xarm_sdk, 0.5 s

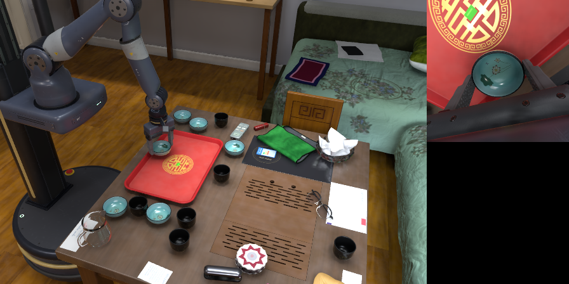R 432 101 41, -1 0 -100, -45 -89 1, 81. Base. Camera 1055 -883 930, -30 74 -60, 92 38 1
arm.set_servo_cartesian([431.7, 100.6, 41.2, 179.7, 0.5, -26.9])
arm.set_gripper_position(628)
base.move(0.0, 0.0, 0.0)

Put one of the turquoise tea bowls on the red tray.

arm.set_servo_cartesian([432.2, 100.7, 34.9, 179.6, 0.5, -26.9])
arm.set_gripper_position(759)
base.move(0.0, -0.2, 0.0)
